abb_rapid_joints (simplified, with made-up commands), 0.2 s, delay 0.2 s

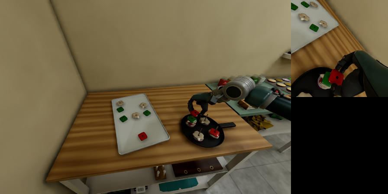R joints 56 95 -52 114 90 -56 7, 459 -373 971, -1 0 -100, 96 26 -1, 34, tips 15 22 124, 23 71 125, 6 71 125, -10 42 58, -21 41 53. Torso joints 637. Base. Head -14 37. Camera 135 -27 1372, 77 -19 -61, -25 -97 0
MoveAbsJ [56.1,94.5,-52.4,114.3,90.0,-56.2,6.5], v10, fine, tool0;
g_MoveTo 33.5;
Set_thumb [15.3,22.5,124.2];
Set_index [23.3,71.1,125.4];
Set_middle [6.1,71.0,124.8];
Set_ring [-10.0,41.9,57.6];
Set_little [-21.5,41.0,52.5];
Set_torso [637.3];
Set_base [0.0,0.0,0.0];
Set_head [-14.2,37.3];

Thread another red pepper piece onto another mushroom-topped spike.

MoveAbsJ [54.9,97.9,-54.3,102.9,100.9,-54.0,-10.9], v300, fine, tool0;
g_MoveTo 18.8;
Set_thumb [16.0,28.7,123.2];
Set_index [23.7,68.0,124.5];
Set_middle [6.0,68.0,124.0];
Set_ring [-10.5,41.5,58.1];
Set_little [-21.1,41.0,52.5];
